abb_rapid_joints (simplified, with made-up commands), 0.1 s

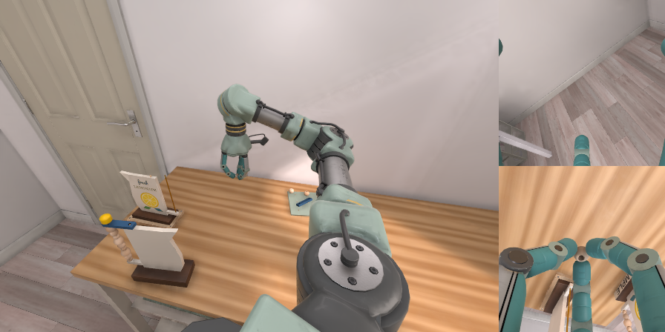R joints 81 77 -61 102 148 -142 -25, 399 -487 999, 0 1 -100, -26 96 1, 12, tips 0 -14 147, 11 6 147, -13 7 146. L joints 4 70 62 133 -138 106 -95, 379 487 1234, 97 4 -25, 6 -100 4, 142, tips 0 82 147, 71 -41 147, -71 -41 147. Torso joints 317. Base. Head -56 33. Camera 73 -74 1372, 47 -70 -54, -83 -56 0
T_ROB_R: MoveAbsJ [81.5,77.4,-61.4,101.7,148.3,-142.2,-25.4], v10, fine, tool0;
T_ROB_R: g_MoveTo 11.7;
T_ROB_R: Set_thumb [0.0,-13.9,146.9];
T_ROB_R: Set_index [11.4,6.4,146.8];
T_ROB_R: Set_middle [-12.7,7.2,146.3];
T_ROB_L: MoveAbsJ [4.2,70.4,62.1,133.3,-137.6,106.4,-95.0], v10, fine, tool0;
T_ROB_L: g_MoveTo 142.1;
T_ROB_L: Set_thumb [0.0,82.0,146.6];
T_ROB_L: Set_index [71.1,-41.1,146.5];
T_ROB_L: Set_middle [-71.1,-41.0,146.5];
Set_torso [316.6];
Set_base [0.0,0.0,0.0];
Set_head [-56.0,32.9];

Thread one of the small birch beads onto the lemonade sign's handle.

T_ROB_R: MoveAbsJ [95.1,68.0,-72.0,95.1,153.2,-146.8,-24.5], v600, fine, tool0;
T_ROB_R: g_MoveTo 0.0;
T_ROB_R: Set_thumb [0.0,-11.8,146.0];
T_ROB_R: Set_index [8.7,4.9,145.4];
T_ROB_R: Set_middle [-9.8,6.4,145.0];
T_ROB_L: MoveAbsJ [4.0,70.2,62.2,133.4,-137.7,106.4,-95.1], v10, fine, tool0;
Set_torso [317.6];
Set_base [0.0,-0.1,0.0];
